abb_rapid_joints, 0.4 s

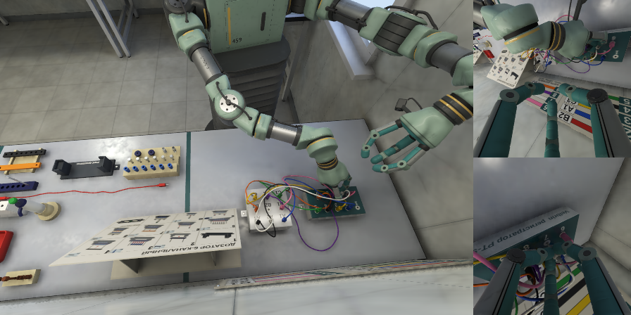R joints 73 -7 -78 50 71 -63 39, 686 158 73, 49 37 -79, 62 48 62, 2, tips 0 -4 140, 11 3 144, -11 3 144. L joints 96 22 -67 42 143 -110 -21, 677 139 319, 11 -60 -79, -13 78 -61, 27, tips 0 21 146, 19 -11 147, -19 -11 146. Torso joints 352. Base. Camera 802 -242 777, -44 12 -89, 28 96 0
T_ROB_R: MoveAbsJ [72.8,-6.8,-77.9,50.2,71.2,-62.6,39.0], vmax, fine, tool0;
T_ROB_R: g_MoveTo 1.8;
T_ROB_R: Set_thumb [0.0,-4.3,140.4];
T_ROB_R: Set_index [10.9,2.7,143.9];
T_ROB_R: Set_middle [-10.8,2.9,143.8];
T_ROB_L: MoveAbsJ [95.5,22.4,-67.1,41.6,142.5,-110.0,-21.2], vmax, fine, tool0;
T_ROB_L: g_MoveTo 27.4;
T_ROB_L: Set_thumb [0.0,21.4,146.2];
T_ROB_L: Set_index [19.0,-11.2,146.6];
T_ROB_L: Set_middle [-18.8,-10.7,146.5];
Set_torso [351.9];
Set_base [0.0,0.0,0.0];

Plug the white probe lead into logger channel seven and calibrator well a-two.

T_ROB_R: MoveAbsJ [72.2,-7.1,-78.1,49.1,70.8,-61.6,38.2], vmax, fine, tool0;
T_ROB_R: g_MoveTo 8.3;
T_ROB_R: Set_thumb [0.0,5.5,133.7];
T_ROB_R: Set_index [-13.2,-7.7,126.9];
T_ROB_R: Set_middle [13.3,-7.4,127.0];
T_ROB_L: MoveAbsJ [95.5,22.2,-67.1,41.1,142.5,-110.2,-21.4], vmax, fine, tool0;
T_ROB_L: g_MoveTo 27.5;
T_ROB_L: Set_thumb [0.0,21.9,146.2];
T_ROB_L: Set_index [19.4,-11.5,146.7];
T_ROB_L: Set_middle [-19.5,-11.0,146.3];
Set_base [0.2,0.0,0.0];
